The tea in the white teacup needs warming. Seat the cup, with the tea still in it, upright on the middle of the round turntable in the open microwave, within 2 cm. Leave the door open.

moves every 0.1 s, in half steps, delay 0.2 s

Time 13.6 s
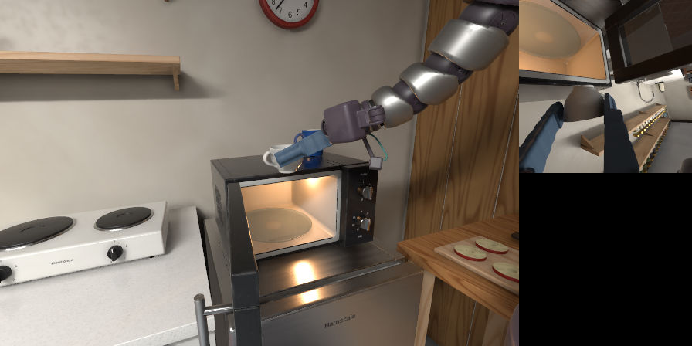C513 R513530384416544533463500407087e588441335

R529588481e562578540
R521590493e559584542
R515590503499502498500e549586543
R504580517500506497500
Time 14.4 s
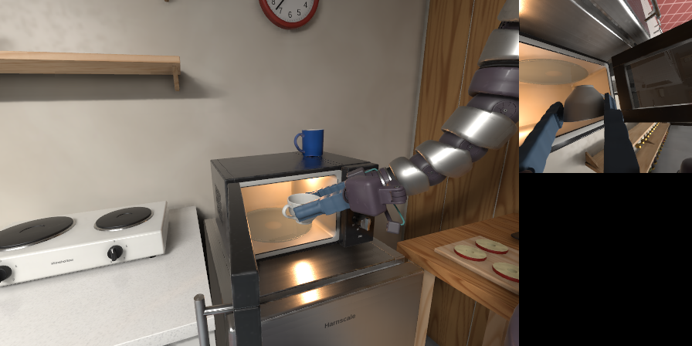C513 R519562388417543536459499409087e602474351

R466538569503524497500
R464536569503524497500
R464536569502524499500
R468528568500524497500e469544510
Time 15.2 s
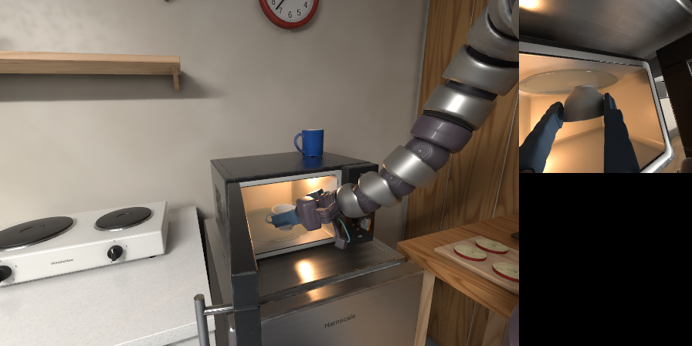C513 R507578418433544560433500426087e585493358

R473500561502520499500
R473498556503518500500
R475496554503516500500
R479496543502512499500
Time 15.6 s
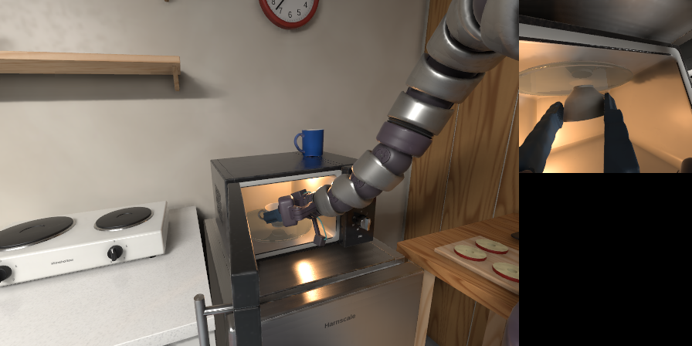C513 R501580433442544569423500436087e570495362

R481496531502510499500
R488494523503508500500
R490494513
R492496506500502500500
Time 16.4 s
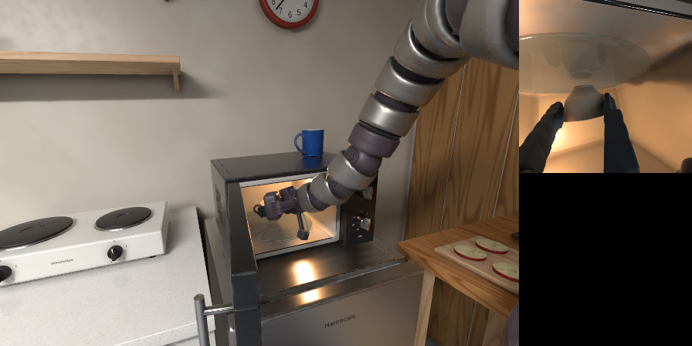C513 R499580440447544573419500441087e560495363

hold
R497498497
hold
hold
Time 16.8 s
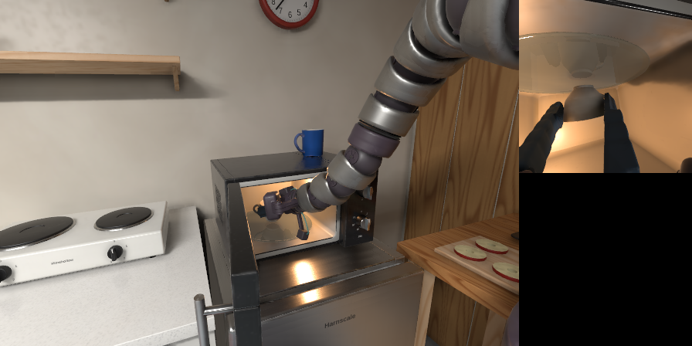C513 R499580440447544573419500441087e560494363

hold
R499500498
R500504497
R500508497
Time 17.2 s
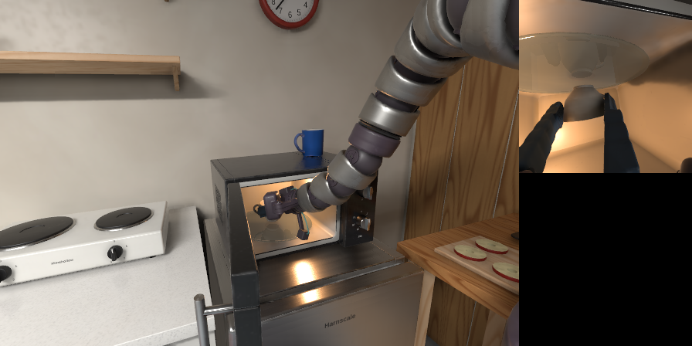C513 R499580440447544572419500441087e560494363

R500510497
R500508497
R499506498
R499506498
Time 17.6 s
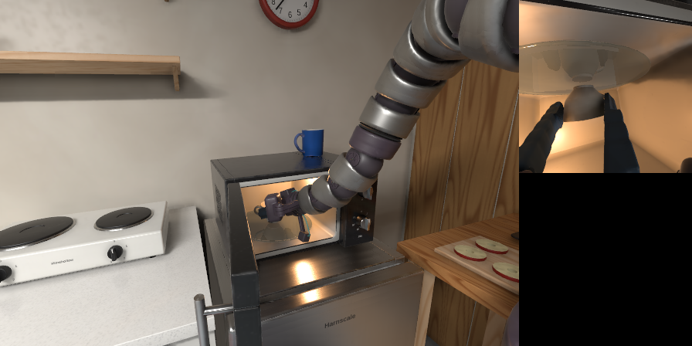C513 R499582439447544573419500441087e561496363

R497506497
R497506497
R496506498
R496506498
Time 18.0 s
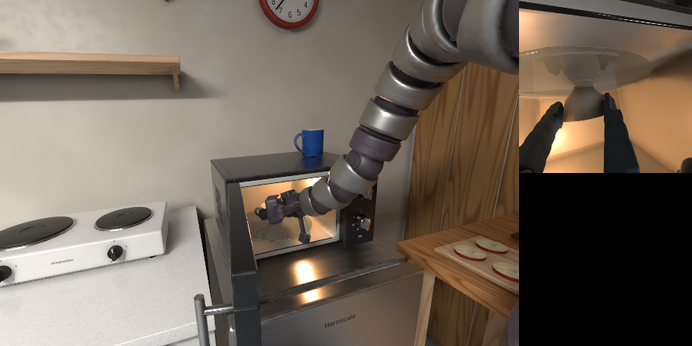C513 R500583439447544573419500441087e560497363

R496506498
R497500497
hold
hold
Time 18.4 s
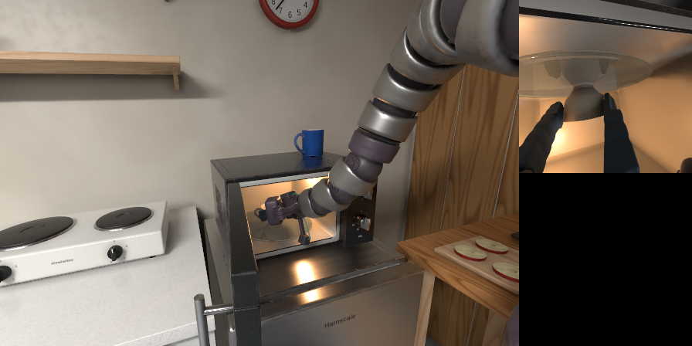C513 R499584439447544573419500441087e560497364

hold
hold
hold
R497500500500500500529
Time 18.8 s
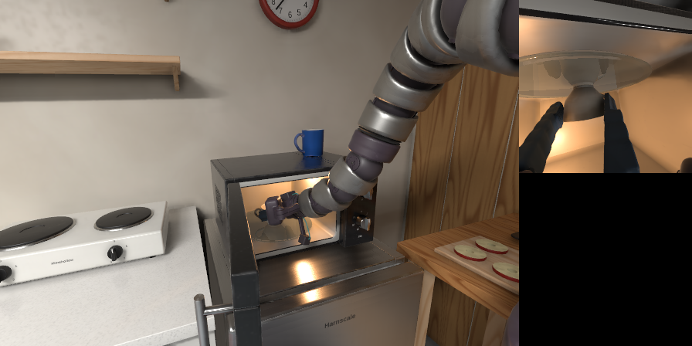C513 R500584439447544573419500441087e560497364

hold
hold
hold
hold
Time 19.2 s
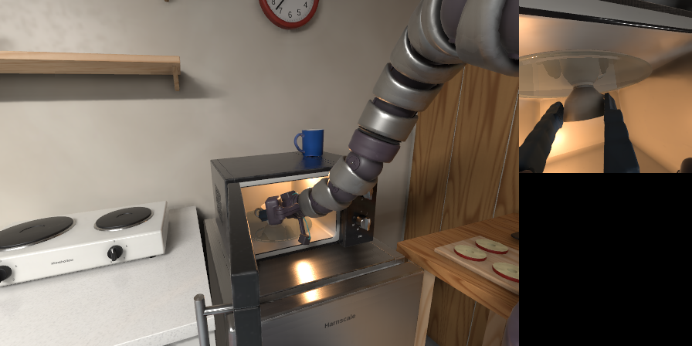C513 R500583439447544572419500441087e560497364

hold
hold
hold
hold
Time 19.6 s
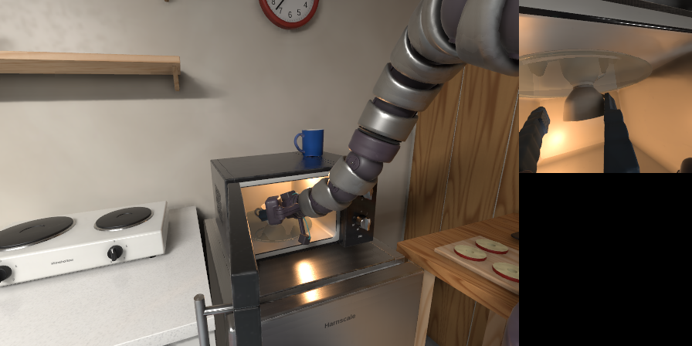C513 R500583439447544573419500441116e560497364

R496502495
R496500493
R499498483
R504498473
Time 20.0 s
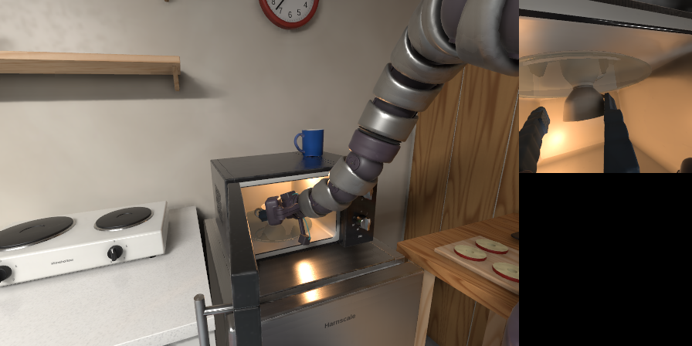C513 R499583439447544573419500441116e560497363

R514496460
R525494448500498500500
R532492432500492500500
R538488427501486502500
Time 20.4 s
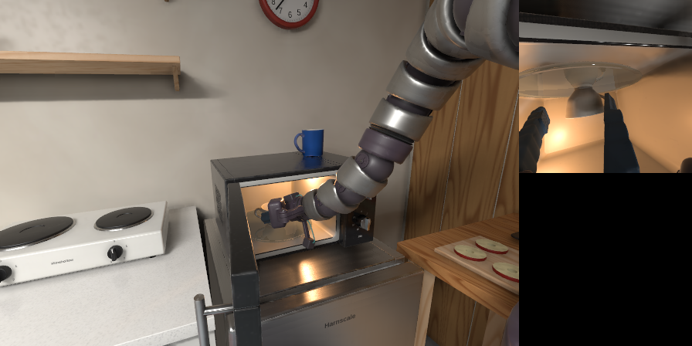C513 R503583430448545573419500442116e569497360

R542486416501480502500e628502472
R541488412500474503500
R544486412500470503500
R544488409498470501500
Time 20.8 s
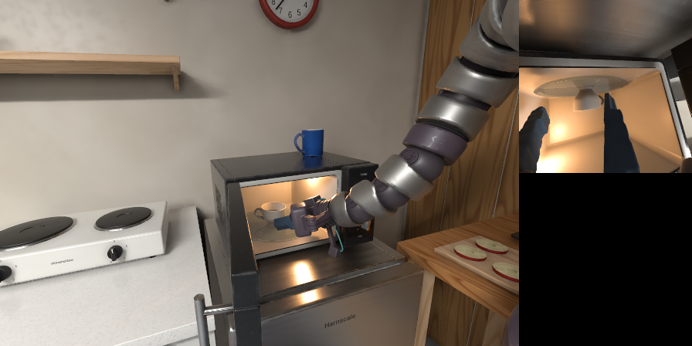C513 R513580413439544566426501432116e591497354

R540490417500472500500
R534492425498476501500
R524496444498482501500
R513498463498486501500
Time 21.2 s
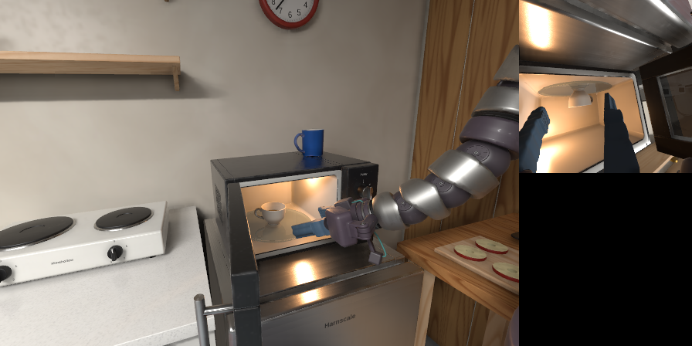C513 R523577395428544554440501420116e608493348

R505502481
Re522500495
hold
R497502497
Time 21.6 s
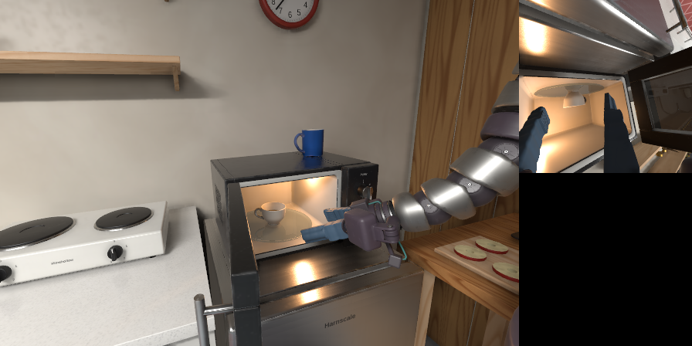C513 R526577390425543549445500416116e612492347

hold
hold
hold
hold
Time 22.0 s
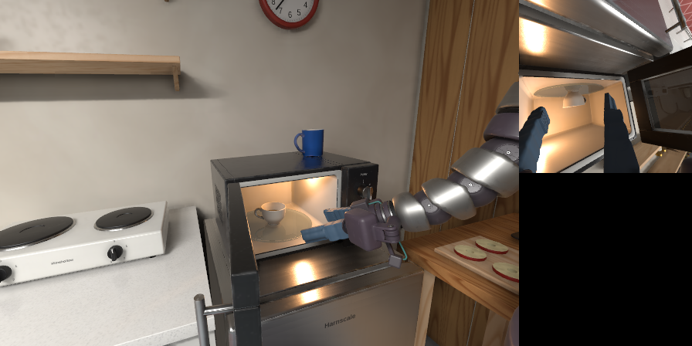C513 R526577390424543549445500416116e613493346

hold
hold
hold
hold
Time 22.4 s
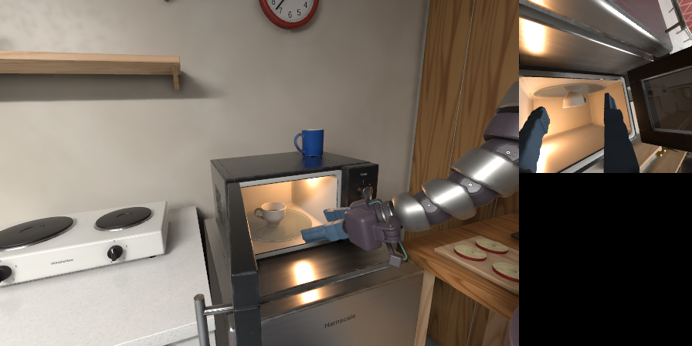C513 R526577390424543549446500416116e613492347

hold
hold
hold
hold
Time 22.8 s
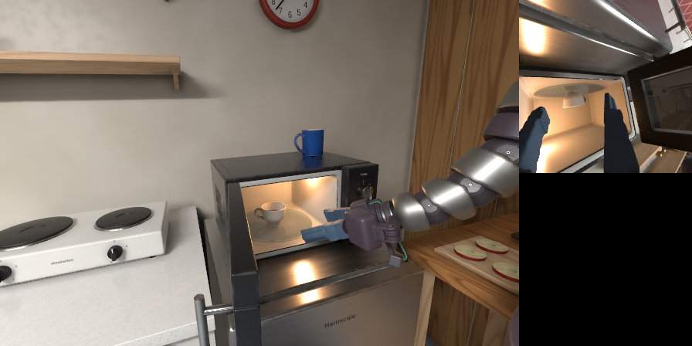C513 R526577390424543549446500416116e613492347

hold
hold
hold
hold
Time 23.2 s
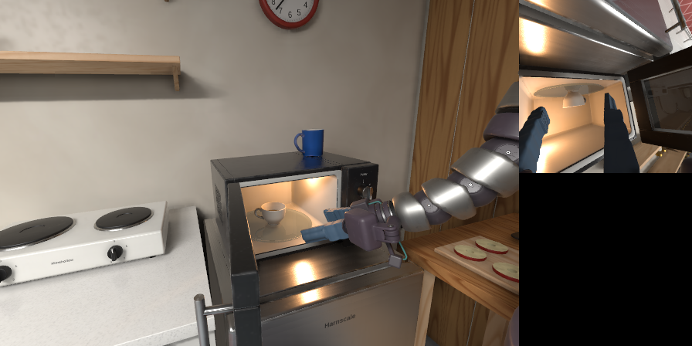C513 R526577390424543549446500416116e613492347

done
